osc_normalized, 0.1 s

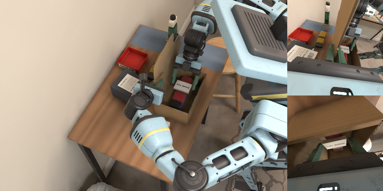R 470 54 826, 1 53 -85, -100 3 1, 84. L 545 153 936, -4 -91 -42, -100 4 0, 9. Base. Camera 251 804 1944, 27 -47 -84, -91 -40 -7

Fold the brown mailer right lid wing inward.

[-0.005, -0.031, 0.047, -0.002, -0.007, 0.007, -0.52, 0.000, 0.000, 0.000, 0.000, 0.000, 0.000, 1.00, 0.000, 0.000, 0.000]
